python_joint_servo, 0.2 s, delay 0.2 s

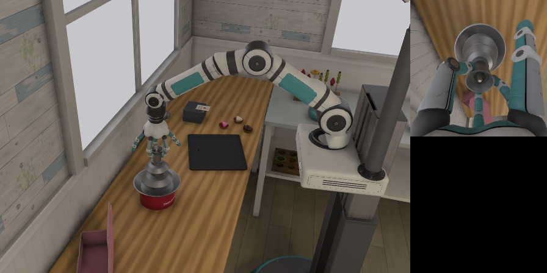R joints 0 51 72 -2 56 -109, 724 -7 1030, 1 -3 -100, -34 94 -4, 42, tips 0 -24 146, 97 -32 142, 18 25 146, -19 26 146, -89 -29 145. Torso joints 813. Base. Camera 398 1378 2004, 8 -84 -53, -99 -12 5
arm.servo_j([0.000, 0.892, 1.258, -0.040, 0.980, -1.899])
arm.gripper.move(0.042)
arm.move_thumb(0.000, -0.024, 0.146)
arm.move_index(0.097, -0.032, 0.142)
arm.move_middle(0.018, 0.025, 0.146)
arm.move_ring(-0.019, 0.026, 0.146)
arm.move_little(-0.089, -0.029, 0.145)
torso.move(0.813)
base.move(0.000, 0.000, 0.000)

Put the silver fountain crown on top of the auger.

arm.servo_j([0.001, 0.893, 1.258, -0.040, 0.979, -1.901])
arm.gripper.move(0.048)
arm.move_thumb(0.000, -0.028, 0.146)
arm.move_index(0.097, -0.032, 0.143)
arm.move_middle(0.021, 0.028, 0.146)
arm.move_ring(-0.021, 0.029, 0.146)
arm.move_little(-0.091, -0.029, 0.144)
